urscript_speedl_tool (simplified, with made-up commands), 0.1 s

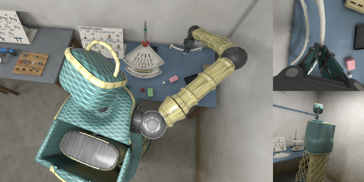R 382 1153 816, 0 100 0, -14 0 -99, 11. Base. Camera 1297, -6 94 35, 100 6 0

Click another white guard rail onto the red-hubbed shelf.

speedl(in_tool([-0.031, 0.020, -0.215, 0.00, 0.00, 0.00]), a=5)
rq_move(255)
set_base([0.000, 0.000, 0.00])
